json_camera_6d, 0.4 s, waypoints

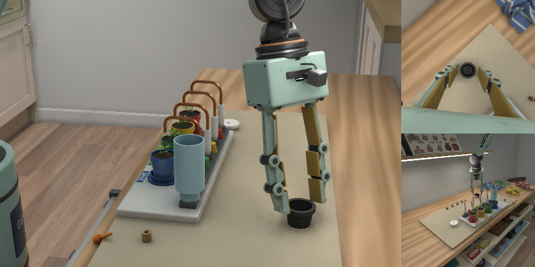R 171 105 1036, 14 98 15, -88 19 -44, 65. Base. Camera 1412, -1 -93 -37
{"arm": {"position": [0.171, 0.105, 1.036], "rotation": [0.462, 0.068, -0.884, -0.876, 0.190, -0.443], "gripper": 0.065}, "base": [0.000, 0.000, 0.000]}

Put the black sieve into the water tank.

{"arm": {"position": [0.172, 0.108, 1.037], "rotation": [0.463, 0.067, -0.884, -0.876, 0.190, -0.444], "gripper": 0.047}, "base": [0.000, 0.000, 0.000]}
